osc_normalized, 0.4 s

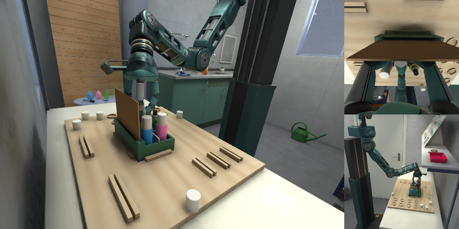R 494 276 995, 0 0 -100, -16 -99 0, 22, tips 0 -21 153, 16 9 154, -16 9 154. Base. Camera 536 728 1158, -27 -89 -35, -96 27 8

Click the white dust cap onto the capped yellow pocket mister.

[0.001, 0.000, -0.063, 0.000, 0.000, 0.000, 0.91, 0.000, 0.000, 0.000, 0.000, 0.000, 0.000, 0.000, 0.000, 0.000, 0.000, 0.000, 0.000]
